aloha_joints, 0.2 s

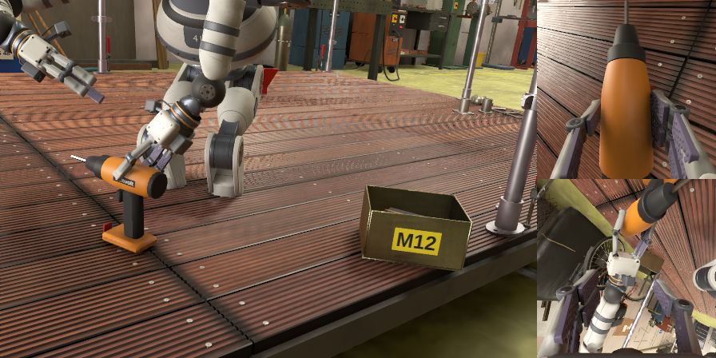R joints 79 67 124 111 128 46 -104, 427 -125 312, 9 89 -45, -88 -14 -45, 72. L joints 144 -10 10 98 116 -29 -34, 464 -18 158, 18 -60 -78, -89 23 -39, 60. Torso joints 160. Camera 1411 398 502, -94 -14 -31, -17 98 9
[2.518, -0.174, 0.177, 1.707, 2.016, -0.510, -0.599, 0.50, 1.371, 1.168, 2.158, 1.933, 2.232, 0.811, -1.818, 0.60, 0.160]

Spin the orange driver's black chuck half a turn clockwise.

[2.516, -0.175, 0.176, 1.706, 2.016, -0.506, -0.598, 0.42, 1.371, 1.166, 2.157, 1.932, 2.232, 0.811, -1.818, 0.60, 0.160]
